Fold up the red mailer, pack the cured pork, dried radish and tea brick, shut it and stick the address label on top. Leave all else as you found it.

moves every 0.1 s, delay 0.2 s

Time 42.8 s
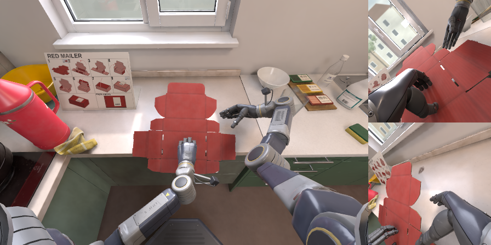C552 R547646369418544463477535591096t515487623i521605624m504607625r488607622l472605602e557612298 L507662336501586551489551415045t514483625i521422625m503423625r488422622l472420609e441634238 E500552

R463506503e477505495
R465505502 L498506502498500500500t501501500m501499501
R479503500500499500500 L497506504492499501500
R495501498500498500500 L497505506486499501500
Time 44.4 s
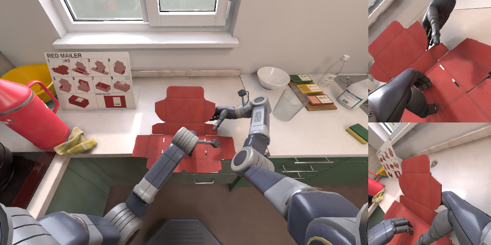C552 R529649367423544454467534588096t515488623i521608623m504607625r488607622l472605602e550613297 L508662338500599488489488401044t515484625i520425625m504425625r488422622l472420609e457632261 E500552

R500500497500498499500 Li501496501
R502502487502493499500
R504503477504487500500i500498501
R504503478507485499500 Li501495501m499495502
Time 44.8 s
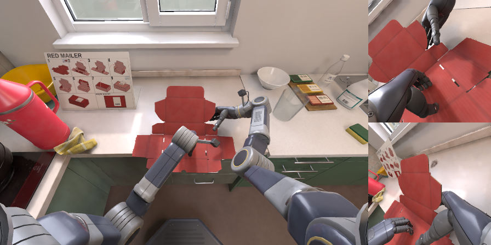C552 R530649366424544452465534587096t515488623i522606624m504607625r488607622l472605602e551613297 L508662338500599489489489401045t515484625i521424625m505423625r488422622l472420609e456632261 E500552

R504501485509485498500
R503500490510485497500i500495502
R502499492510485496500i500494502
R501499492511486495500
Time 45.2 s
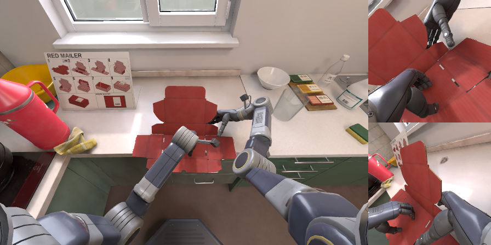C552 R532650358437552443447525581096t515488623i522608623m504607625r488607622l472605602e552613296 L508662338500599489489489401045t515484625i521424625m504423625r488422622l472420609e456632261 E500552

R501499493511487494500i500494502 Li502494501
R501498494511487493500i500493502
R501498494511487493500
R501499493511488493500
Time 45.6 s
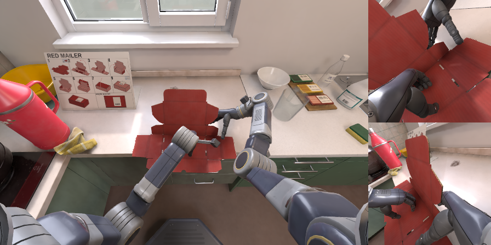C552 R534650356453566442434517573096t515488623i521608623m504607625r488607622l472605602e552614296 L508662338500599489489489401045t515484625i521424625m504423625r488422622l472420609e457632261 E500552

R501499493512489493500i501493502 Li502494501
R500498493512489492500
R500499493510491493500i501492502
R501501498501498499500i500491503 Lm498496502
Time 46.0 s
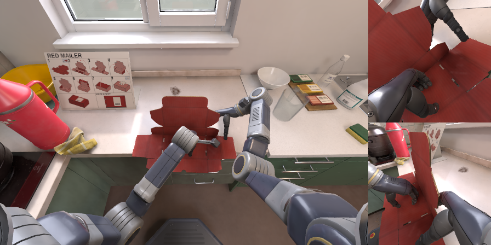C552 R535649354470581449424512563096t515488623i521606624m504607625r488607622l472605602e550616293 L508662338500599489489489401045t515484625i521424625m504423625r488422622l472420609e457632261 E500552

R501503503491506505500i500491503 Li502493501
R500503506487511508500i500490503
R500503506487512508500i500491502
R500503504487512507500
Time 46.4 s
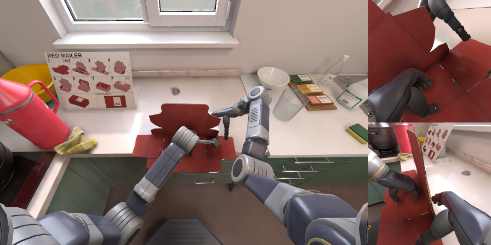C552 R535649354468579447424512564096t515488623i521602625m504607625r488607622l472605602e551615295 L508662338499599489489489401046t515484625i521424625m504423625r488422622l472420609e457632261 E500552

R499503504487512506500
R499503505487513506500i500496501
R498503505488514506500 Lm499496501
R497503506488514505500
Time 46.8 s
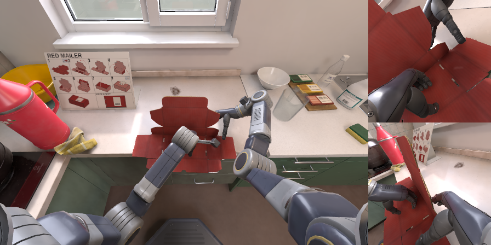C552 R533650356450564441435518574096t515487623i521598626m504607625r488607622l472605602e552613297 L508662338499599489489489401045t515484625i521424625m504423625r488422622l472420609e457632261 E500552

R497503508488515504500 Li503493501
R496502517491514502500i500498500
R495502524495512500500i501500500 L498513494496501501500
R497500517498507499500 L497508487501503501500
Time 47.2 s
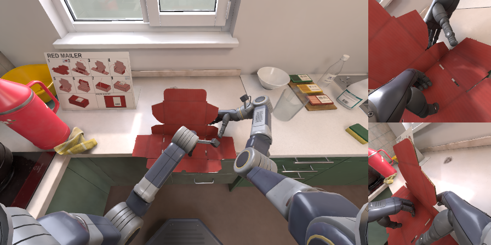C552 R532651359434549444451528582096t515487623i521596627m504607625r488607622l472605602e552613297 L507662338500599489489489401046t515484625i521424625m504423625r488422622l472420609e457632261 E500552

R499500506i500505499 L497501479507506500500m500498502
Ri500508498 L497494475510508499500
Ri500508498 L496488478511508498500i499503500m501503501
R499499497 L498490486507505499500i498506500m501503499
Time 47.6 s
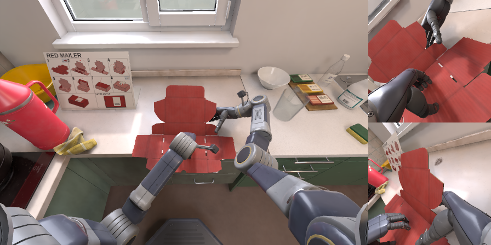C552 R530651365429547448458531585096t515487623i521599626m504607625r488607622l472605602e552611298 L506661332500600497483497401051t515484625i524417626m503419627r488422622l472420609e451634250 E500552

L499496495i498506499m500503498
hold
hold
hold
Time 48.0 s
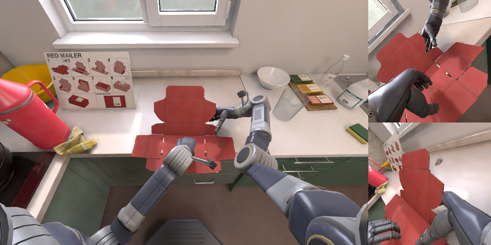C552 R530651365429548448458531585096t515487623i521605624m504607625r488607622l472605602e553611298 L506658329501600506477506403046t515484625i522423626m504423626r488422622l472420609e448634246 E500552

hold
R499499498 L499500498
L499500498
R498500499
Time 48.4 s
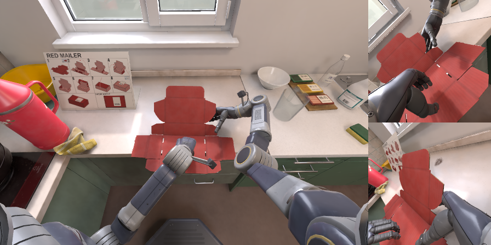C552 R530651365429548448458531585096t515487623i521605624m504607625r488607622l472605602e552611298 L506658329501600505477505403045t515484625i521424625m504423625r488422622l472420609e448634246 E500552

L499500499
hold
hold
Lt504497500i500496500m500499500
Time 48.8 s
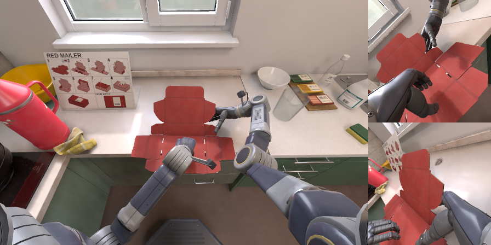C552 R530651365429548448458531585096t515487623i521605624m504607625r488607622l472605602e552611298 L506658328501600505477505403045t515484625i521424625m504423625r488422622l472420609e448634246 E500552

Lt529482498i501480499m500487503r499496501
Lt549461485i503458491m500461500r498483501l497492499
Lt546443468i505444476m500441488r496453491l493479493
Lt517436456i504457474m501444476r496448483l490468484
Lt488448462i502479483m501466478r497462482l491469480
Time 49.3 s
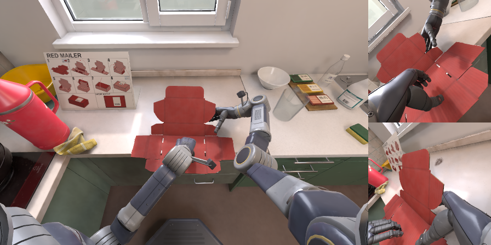C552 R530651365429548448458531585096t515487623i521605624m504607625r488607622l472605602e552611298 L506658328501600505477505403050t557457617i523390621m503394628r486409623l471415609e448634246 E500552

Lt485473480i501493492l496482487
Lt491490493i500497497m500495495r499491491l498492493
Lt496497499r500494493l499496495
L497502497501504499500t497499501r500495494
